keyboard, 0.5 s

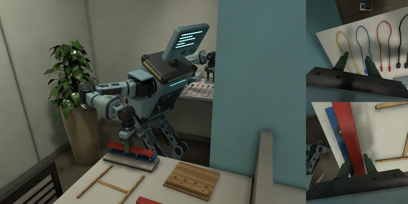R -161 712 1077, -1 100 0, -41 -1 -91, 40. L 471 616 1929, 0 100 1, -61 -1 79, 50. Base. Camera 1547, -2 38 92, 100 5 0

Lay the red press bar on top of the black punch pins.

R> r44
